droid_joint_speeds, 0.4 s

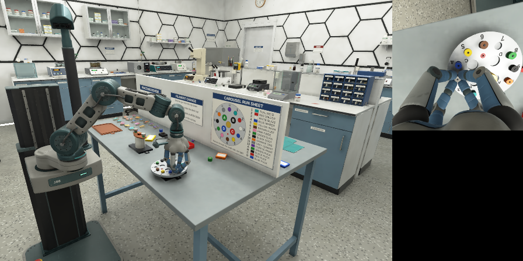R joints -20 -34 34 81 0 65 -70, 483 419 899, 0 0 -100, -55 83 0, 10, tips 0 -15 157, 15 0 157, 0 15 157, -15 0 157. Torso joints 539. Base. Camera 1244 -119 1407, -72 61 -33, 64 76 2

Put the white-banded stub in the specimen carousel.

[0.00, 0.00, 0.00, 0.00, 0.00, 0.00, 0.00, 0.92, 0.000, -0.016, 0.006, 0.024, 0.000, 0.010, 0.000, 0.026, 0.011, -0.023, 0.000, 0.009, 0.000, 0.000, 0.000, 0.000]
